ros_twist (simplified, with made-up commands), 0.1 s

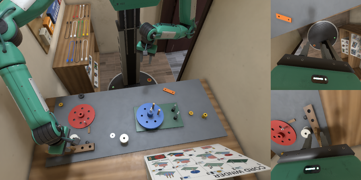R 635 -467 109, 0 1 -100, 97 -25 0, 30. L 245 28 182, 0 0 -100, -55 -83 0, 44. Base. Camera 878 -198 851, -54 14 -83, 24 97 0

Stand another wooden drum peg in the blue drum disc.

right_twist: {linear: {x: 0.000, y: -0.008, z: -0.054}, angular: {x: 0.00, y: 0.00, z: 0.00}}
right_gripper: {position: 0.030}
left_twist: {linear: {x: 0.000, y: 0.000, z: 0.000}, angular: {x: 0.00, y: 0.00, z: 0.00}}
left_gripper: {position: 0.044}
cmd_vel: {linear: {x: 0.000, y: 0.000}, angular: {z: 0.00}}
